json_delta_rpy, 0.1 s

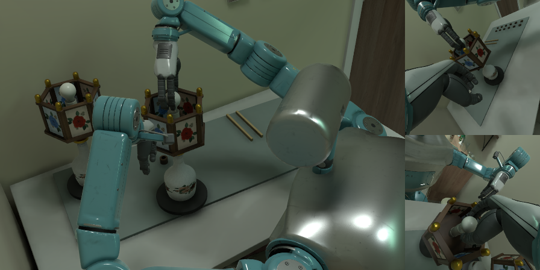R 562 -53 350, 0 -2 -100, -36 93 -2, 47, tips 15 16 124, 24 78 126, 7 78 125. L 499 140 312, 0 0 -100, -50 87 0, 24, tips 15 -27 124, 24 -66 125, 6 -66 125. Base. Camera 2 682 927, 43 -67 -60, -86 -51 -5

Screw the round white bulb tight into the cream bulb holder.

{"right": {"position": {"x": 0.5, "y": -0.2, "z": 0.0}, "rotation": {"roll": -0.1, "pitch": -0.2, "yaw": -0.2}, "grip": 0.42, "thumb": {"thumb_x": 0.0, "thumb_y": 2.6, "thumb_z": 0.0}, "index": {"index_x": 0.0, "index_y": -2.9, "index_z": 0.0}, "middle": {"middle_x": 0.0, "middle_y": -2.5, "middle_z": 0.0}}}
